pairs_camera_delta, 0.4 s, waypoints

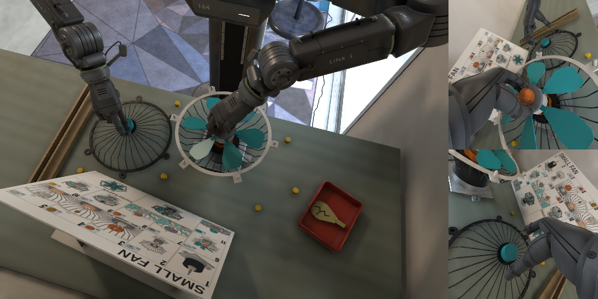R -273 -86 727, -4 43 90, 37 85 -38, 81, tips 13 -11 103, 20 88 105, 6 90 105, -8 34 55, -18 33 50. L 2 -60 660, -2 42 91, 92 -34 18, 34, tips 12 -16 104, 21 -63 105, 5 -64 105, -8 -35 48, -18 -35 43. Base. Camera 732, 4 -42 -90

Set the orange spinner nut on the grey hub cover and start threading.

R: position x=-1 y=+0 z=+0 thumb thumb_x=+0 thumb_y=+1 thumb_z=+0 index index_x=+0 index_y=+1 index_z=+0 middle middle_x=+0 middle_y=+0 middle_z=-1 ring ring_x=+0 ring_y=+0 ring_z=-1 little little_x=+0 little_y=+0 little_z=+0 | L: position x=-2 y=-1 z=-1 rotation rx=+1.8 ry=-25.9 rz=-53.8 grip=+1 thumb thumb_x=+0 thumb_y=+1 thumb_z=+0 index index_x=+0 index_y=+0 index_z=+0 middle middle_x=+0 middle_y=+1 middle_z=+0 ring ring_x=+0 ring_y=+1 ring_z=+3 little little_x=+0 little_y=+2 little_z=+4 | base forward=+0 left=+0 turn_left=+0.0
